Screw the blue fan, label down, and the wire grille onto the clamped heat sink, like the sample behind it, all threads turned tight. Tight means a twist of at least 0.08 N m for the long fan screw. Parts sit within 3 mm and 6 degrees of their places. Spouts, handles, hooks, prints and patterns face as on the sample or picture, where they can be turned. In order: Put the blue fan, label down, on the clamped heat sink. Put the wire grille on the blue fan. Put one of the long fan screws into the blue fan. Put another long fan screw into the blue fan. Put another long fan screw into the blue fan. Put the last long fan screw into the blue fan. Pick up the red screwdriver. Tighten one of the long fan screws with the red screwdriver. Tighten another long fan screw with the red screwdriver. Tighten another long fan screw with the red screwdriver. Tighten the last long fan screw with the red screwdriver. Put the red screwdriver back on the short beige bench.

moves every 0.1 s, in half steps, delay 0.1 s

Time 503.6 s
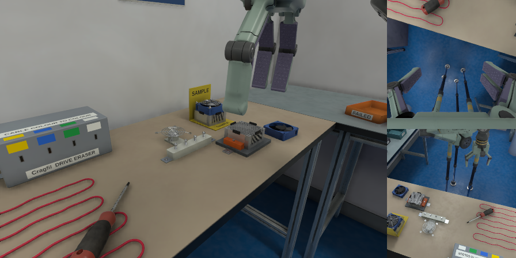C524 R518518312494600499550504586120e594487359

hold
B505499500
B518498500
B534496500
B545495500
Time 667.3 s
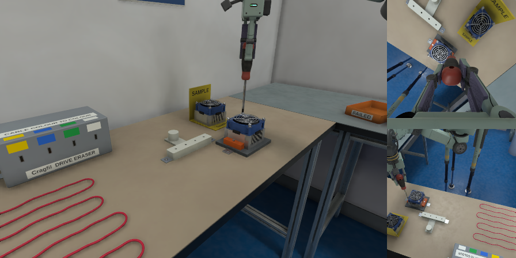C524 R541515425500600500525500597033e608484373

R500504503500596500500
R500500500500496500500
R499500499
hold
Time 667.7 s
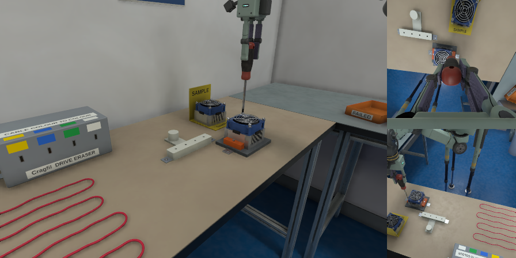C524 R541515425501600501554499584033e608483372

hold
hold
R500502500500514500500
R499504501500530500500
R499504501499540501500
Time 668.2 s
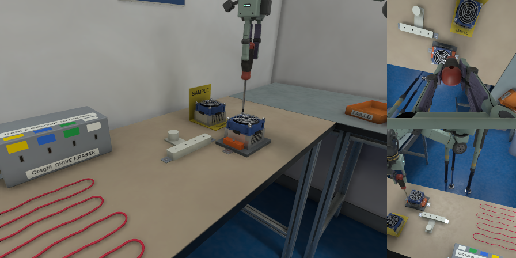C524 R541515425501600501558499582033e608483372

R501504501499538501500
R501504501499526501500e507508501
hold
hold
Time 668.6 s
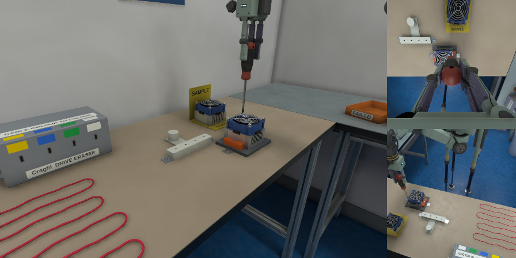C524 R542515425500600500573500568033e608483372

hold
R499492501
R499480501500498500500
R499476499500462500500
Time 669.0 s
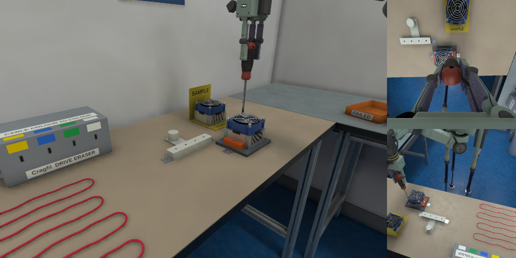C524 R542515426500600500573500568033e608484372

R500476494501420501500
R500494489501394501500
R499502477500390500500
R498500458500390500500
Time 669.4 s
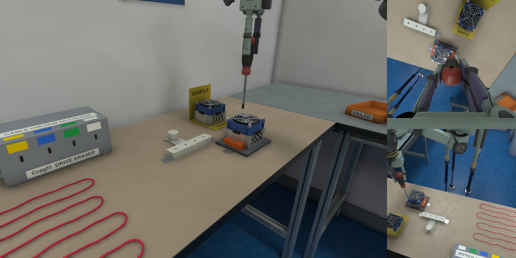C524 R541512424500600500526500596033e609485374

R498498441499390499500
R499500431499390499500
R499500425499388499500
R500500429497392500500
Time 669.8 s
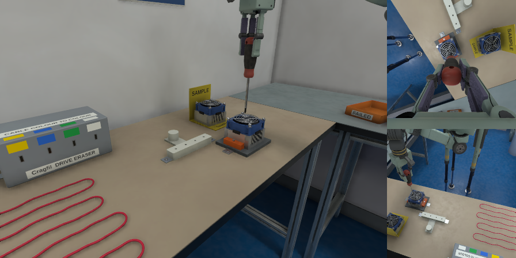C524 R541512414500600501458500591033e613488374

R500500432497392500500e517522505
R501504449499392499500e513516504
R500508465499390499500e507512504
R499508483499390499500e506508503
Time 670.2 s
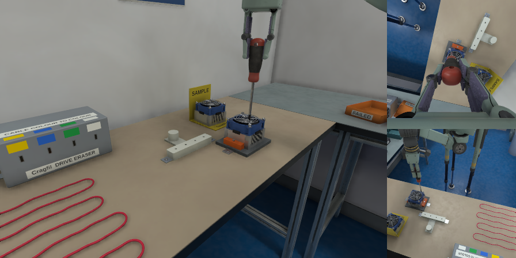C524 R541512399500600501403500526033e618493375

R500504494499400501500e503502500
R500508500499432501500e506498497
R500512500500480500500e510492493
R500510500501546499500e508476486
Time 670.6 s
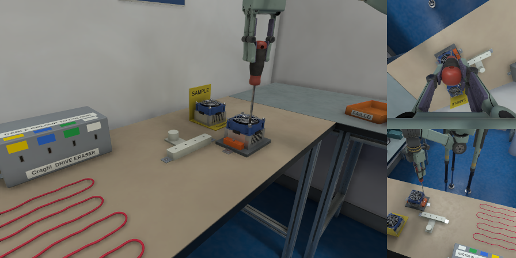C524 R541514398500600500405500469033e619492374

R500506500500596500500e510464477
R499506501500620500500
R499506501499628499500
R499506501499628499500e504478484
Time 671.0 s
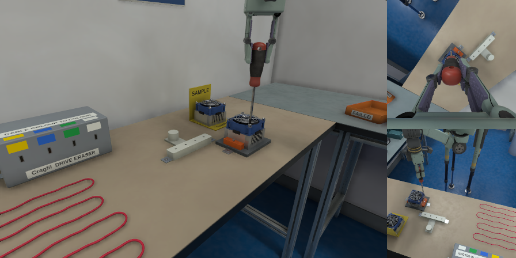C524 R541514398500600500406500533033e621484369

R500506503500628500500e503492494
R500506503499628501500e501502501
R500506503499630501500e503502500
R501508501500628500500e503502500
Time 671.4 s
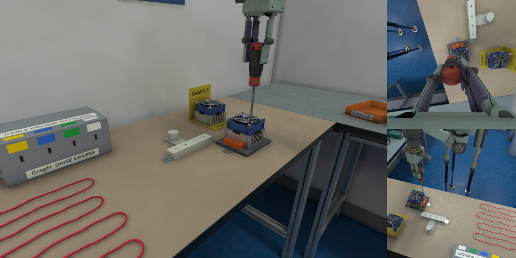C524 R541514398500600500456500590033e621483368

R501508501500630500500e502508504
R501506501500630500500e502508504
R500506503497630500500e501502501
R501508501497628500500e503500500
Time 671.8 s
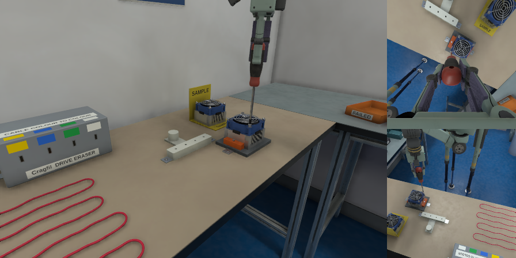C524 R541514398500600500552500585033e621483369

R500506500500628500500e504500498
R500504500500628500500e503502500
R500504500500630500500e500506503
R500504500500628500500e503498497
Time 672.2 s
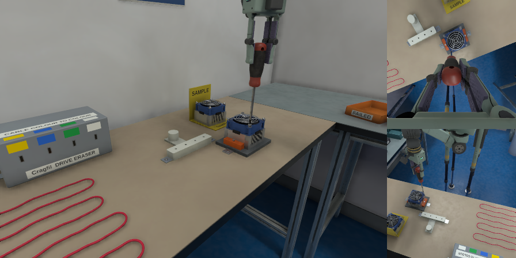C524 R541514398500600500597500524033e621483368

R500506500500628500500e503498497
R500504500499630501500e501504501
R500504500499628501500e503498497
R500504500500628500500e501498499
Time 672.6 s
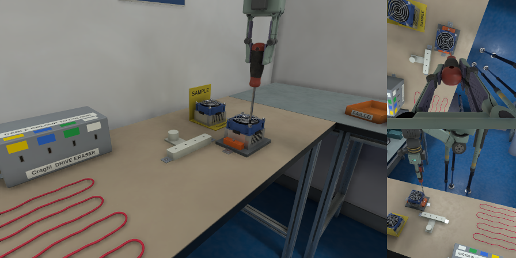C524 R542514398500600500571500430033e621483368

R500504500500618500500
R500504500500578500500
R500504500500534500500
hold
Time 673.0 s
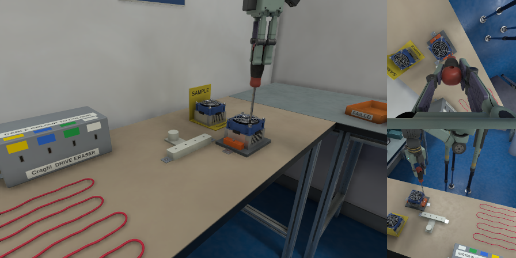C524 R542514398500600500513500401033e622480366

hold
R500498503
R500490503500494500500e497506506
R500490500500454500500
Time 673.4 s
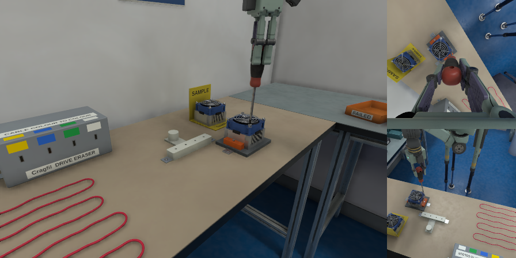C524 R541514398500600500512500401033e622480366

R500494500500406500500
R500500500500380500500
R500500503500374500500
R499500501500374500500
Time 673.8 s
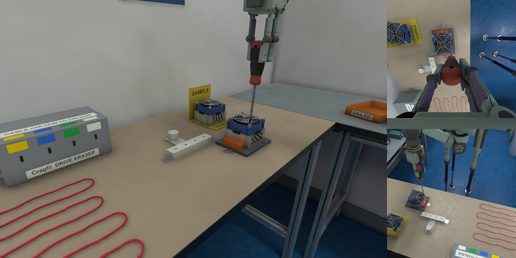C524 R542513398500600500570500429033e621486370

R499500501500376500500e491522516
R499500501500376500500e496506504
R500500500501376499500e497500500
R500500500500374500500e500494497
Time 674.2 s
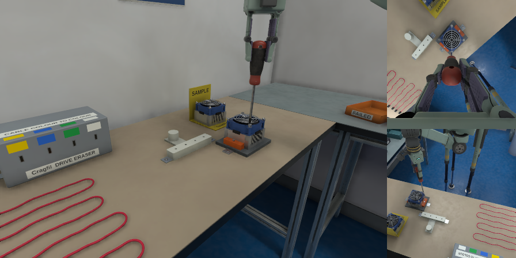C524 R541513399500600500600500509033e619491374

R500500500500372500500e500498500
R500498500500374500500e500500500
R499500499500374500500e499500499
R499500499500374500500e499502501
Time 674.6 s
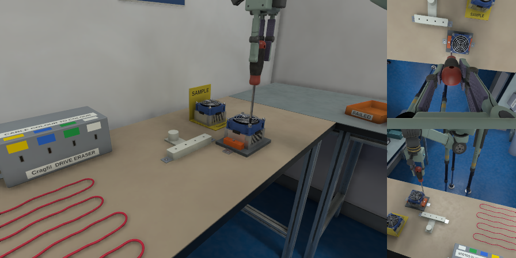C524 R541513399500600500546500589033e619491374

R500498500500372500500e500498500
R500498500500376500500e499502501
R500500500500374500500e500500500
R499500499500374500500e500502500
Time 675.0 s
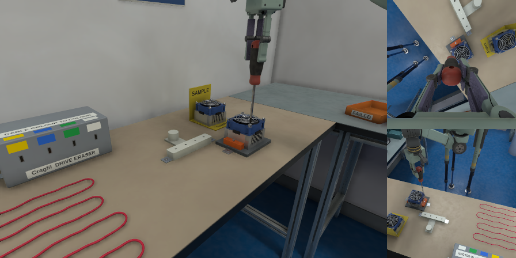C524 R541513398500600500468500595033e619491374

R499500499500376500500e500500500
R500500497500376500500e501494496
R501500499500374500500e501498499
R503498500500374500500e500500500
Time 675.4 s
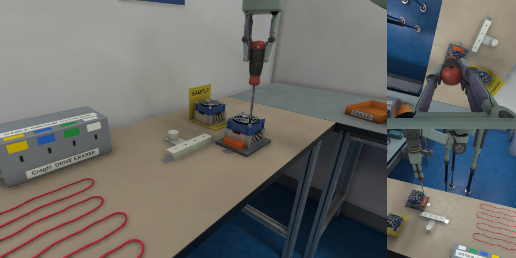C524 R541513398500600500406500535033e619491374

R500500500500382500500e500504503
R500506500500422500500e503496497
R500514500500476500500e508488491
R500510500500544500500e511474483
